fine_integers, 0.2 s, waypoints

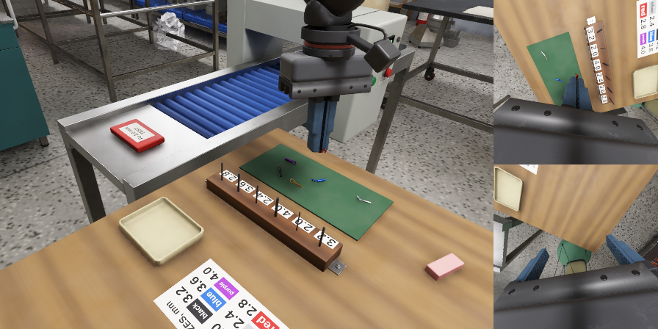R 619 -167 215, 0 0 -100, 0 -100 0, 110. L 979 117 116, 5 -12 -99, -94 -35 -1, 3. Camera 899 -298 365, -4 81 -58, 100 8 4
61930,-16708,21463,31416,-12,-33,11000,97898,11727,11567,25160,-17522,1748,257

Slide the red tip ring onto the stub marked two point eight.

61919,-16666,21469,31404,0,-24,11000,94818,12547,11567,22335,-17614,4557,22
